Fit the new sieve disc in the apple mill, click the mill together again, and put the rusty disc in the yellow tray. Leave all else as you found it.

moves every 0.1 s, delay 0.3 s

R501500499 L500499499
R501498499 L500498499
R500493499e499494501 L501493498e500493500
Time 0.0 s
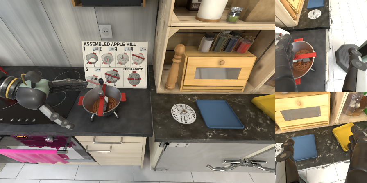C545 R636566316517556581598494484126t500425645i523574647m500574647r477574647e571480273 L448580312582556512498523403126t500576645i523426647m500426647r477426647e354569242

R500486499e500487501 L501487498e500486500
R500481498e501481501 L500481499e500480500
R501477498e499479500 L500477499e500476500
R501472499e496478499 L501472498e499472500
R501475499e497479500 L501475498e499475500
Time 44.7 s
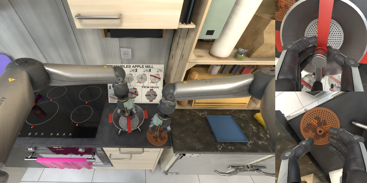C545 R531665331497600501406497534033t500474645i523524647m500524647r477524647e595559311 L486657351510599497401510489017t500519645i523484646m500484646r477484646e419555317

hold
Lt500501500i500499500r500499500
Li500499500m500499500r500499500
Lt500503500i500497500m500497500r500497500
Lt500507500i500494500m500493500r500494500
Li500494500r500494500
L500499499i500495500r500495500
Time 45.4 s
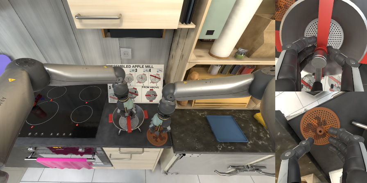C545 R531665331497600501406497534033t500474645i523524647m500524647r477524647e595559311 L486657351510599497401510489021t500521645i523482646m500482646r477482646e419555317

hold
hold
L500498499501500501500
L500495498502500503500
L500491498502501505500
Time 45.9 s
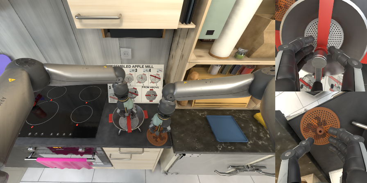C545 R531665331497600501406497534033t500474645i523524647m500524647r477524647e595559311 L486657351510599497401510489034t500527645i523476646m500475646r477475646e419555318

L500490498502501505500
L500491499501500504500
L500494499501500503500
hold
hold
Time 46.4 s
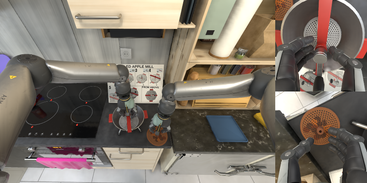C545 R531665331497600501406497534033t500474645i523524647m500524647r477524647e595559312 L485654351504600500401504490035t500527645i523475646m500475646r477475646e422552318

L499500499t500498500i500501500m500501500r500501500
Lt500495500i500504500m500504500r500504500
hold
Lt500495500i500504500m500504500r500504500
Lt500495500i500504500m500504500r500504500
Lt500495500i500504500m500504500r500504500
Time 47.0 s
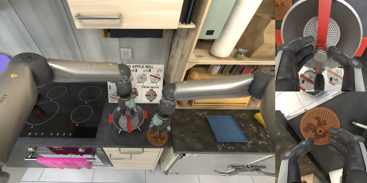C545 R531665331497600501406497534033t500474645i523524647m500524647r477524647e595559311 L485653351502600500401502490032t500526645i523476646m500476646r477476646e424551318

Lt500500499i500504500m500499500r500504500
Lt500500499i500504500m500499500r500504500
Li500504501r500504501
L500501499i500504500r500504500
L500503499i500504500r500505500
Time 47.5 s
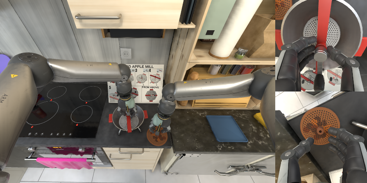C545 R531665331497600501406497534033t500474645i523524647m500524647r477524647e595559312 L485653351502600500401502490025t500522645i523482646m500479647r477482646e424551318

L499504498i500505500r500506500
L499504498t500494498i500502499m500503499r500502499
L498504498
Li500500499
L498501498
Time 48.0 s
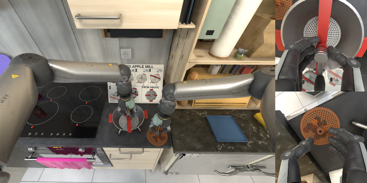C545 R531665331497600501406497534033t500474645i523524647m500524647r477524647e595559312 L486654351502600501401502490027t500523645i523487646m500478647r477487647e424552318

L499499498t500495499
L499497498i500502500
L499496498
L499496499t500494498i500503499m500504499r500503499
Lt500494498i500503499m500505499r500504499
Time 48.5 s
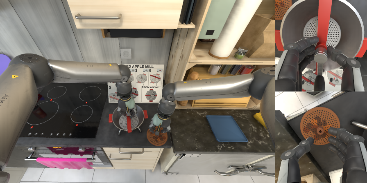C545 R531665331497600501406497534033t500474645i523524647m500524647r477524647e595559312 L486654351502600500401502490025t500522644i523486646m500479646r477486646e424552318

Lt500493498i500504499m500506499
Lt500492498i500504499r500504499
R500501499 Lt500491497i500503499m500507498r500505498
R501508500 L500499499t500490496i500503499m500508497r500506498
R501516501 L500500499t500492497m500506498r500505498
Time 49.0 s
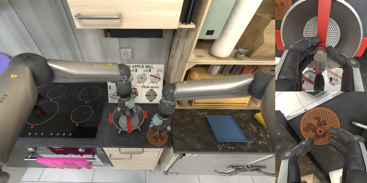C545 R531665331497600501406497534033t500474645i523524647m500524647r477524647e595559311 L485653351502600500401502490024t500521644i523488645m500479647r477487646e423551318

R501521501501500500500 Lt500497499i500499500m500502499r500502499
R501523501 Lt500501500m500499500r500499500
R500519500 Li500497501m500499500
R500514499 Lt500502500m500499500r500496501
R500507499 L500500498i500497500m500499500
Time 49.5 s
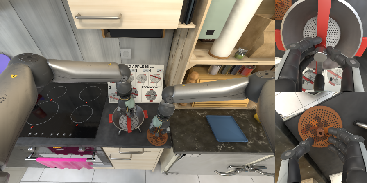C545 R532672332497600501406497534033t500474645i523524647m500524647r477524647e594563312 L485653351502600501401502490024t500520644i523492644m500479647r477489645e424551318

Lt500503500i500496500m500497500r500495501
Lt500508500i500490501m500494500r500487501
Rt500503500i500498500m500498500r500498500 Lt500510500i500484501m500492500r500482501
Rt500506500i500495500m500495500r500495500 Lt500508500i500486501m500494500r500487500
Lt500504501i500490501m500498500r500494500
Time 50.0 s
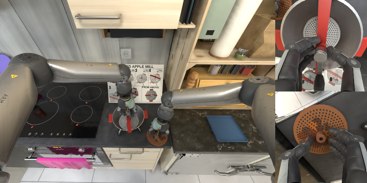C545 R532678332497600501406497534033t500474645i523524647m500524647r477524647e593567312 L485653351502600501401502490028t500523644i523488645m500477647r477486646e424551318

Rt500506500i500495500m500495500r500495500 Lt500501501
Rt500506500i500495500m500495500r500495500 Lm500501500
Rt500506500i500495500m500495500r500495500 Lt500499500
Rt500506500i500495500m500495500r500495500
Rt500506500i500495500m500495500r500495500
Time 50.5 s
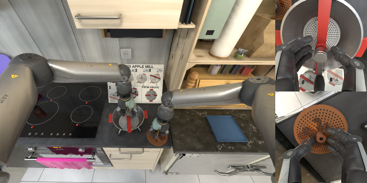C545 R532678332497600501406497534023t500479645i523520647m500520647r477520647e593567312 L485654351502600500401502490044t500532645i523472647m500470647r477471647e424552318

Rt500501500i500495500m500499500r500495500 L500497499
Rt500500499i500495500r500495500 L500488499e502492500
Ri500495500r500495500 L499477498i500499500r500499500e497484498
Ri500495500r500495500 L496465496501500499500e492480496
Ri500495500r500495500 L491457492503500499500t500501500i500498500m500499500r500498500e483472492
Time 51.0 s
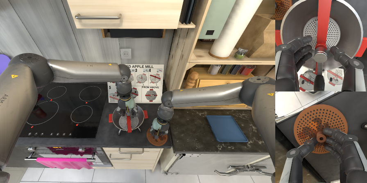C545 R532678332497600501406497534014t500485646i523513647m500516647r477513647e593567312 L485653351502600500401502490043t500531645i523472647m500470647r477471647e424551318

Rt500501500i500499500m500498500r500499500 L479460485508499499500t500503500i500497500m500497500r500497500e468470486
Rt500510497i500496498m500494498r500497498 L468468476513499499500t500502500i500499500m500499500r500499500e453477479
Rt500516493i500493496m500490496r500494496 L461473471515499498500t500505500i500496500m500496500r500496500e447486474
Rt500517493i500492496m500490496 L459476471516499498500t500501500i500499500m500499500r500499500e448489470
Ri500492496m500489496r500494498 L461479473515499499500t500504500i500495500m500496500r500496500
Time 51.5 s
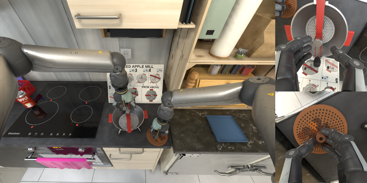C545 R532678332497600501406497534015t500483645i523508647m500516647r477507647e593567311 L481635348503600507401504489044t500531645i523470647m500470647r477470647e414538314

Rm500488496 L465481475514499499500t500501500i500499500m500499500r500499500
Rr500498500 L475485480511499499500t500505500i500495500m500496500r500496500
L484490486507499499500t500505500i500496500m500496500r500496500
L493495494i500496500m500496500r500496500
hold
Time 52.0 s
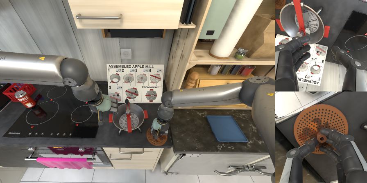C545 R532678332497600501406497534011t500487644i523507646m500516647r477500643e594567312 L460623335507593536401511490051t500535645i523466647m500466647r477466647e387532298

L501500500500500501500
hold
L500499498
hold
Rt500513494i500492497m500487495
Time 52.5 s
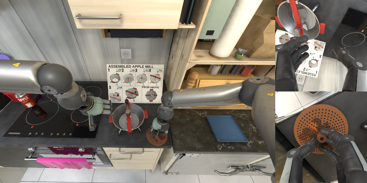C545 R532678332497600501406497534011t500487644i523507646m500516647r477499643e593567312 L456620332507591542401512490059t500539645i523463647m500463647r477463646e381532293

hold
hold
hold
hold
R501499499 L501500499
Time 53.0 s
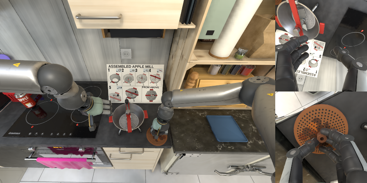C545 R532678332497600501406497534011t500487644i523507646m500516647r477499643e593567312 L455620332507591542401512490059t500539645i523462647m500463647r477463646e381532293

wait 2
L501499498
hold
R500495499
R500487499
R500474499
R500462499e504477500
R503454499t500514494m500486495e508471498
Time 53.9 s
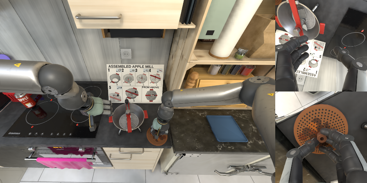C545 R532678332497600501406497534011t500487644i523507646m500516647r477499643e594567312 L456620332507591542401512490059t500539645i523462647m500463647r477463646e382532293

R508450499t500516492i500491496m500484494r500499499e512470494 Le500501500
R517455498t500518491i500489495m500483493r500497498e520474489
R529466499t500519490e526479484
R533479499m500482493
R528487500
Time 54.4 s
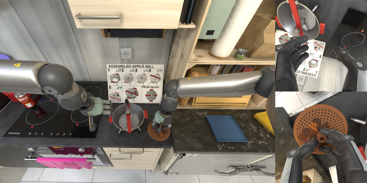C545 R534657332497600502406497534011t500488644i523507646m500516647r477499643e598554310 L456620332507591542401512490059t500539645i523462647m500463647r477463646e382532293

R517494500
R506497499
hold
R499499499
hold
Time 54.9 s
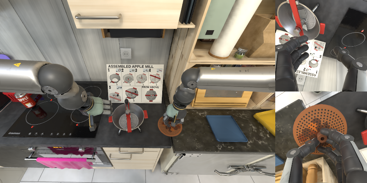C545 R547646333497600502406496534010t500488643i523507646m500516647r477497641e610547302 L455620332507591542401512490059t500539645i523462647m500463647r477463646e381532293

B500498500
B500493500
B500484500
B500475501
Rt500517492m500481492 B500466501
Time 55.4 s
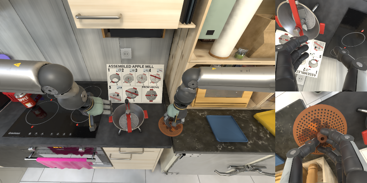C545 R547646333497600501406497534010t500489643i523507646m500516647r477497641e611547302 L456620332507591542401512490059t500539645i523462647m500463647r477463646e382532293

B500459500
B500452500
B500447501
B500442501
B500439501
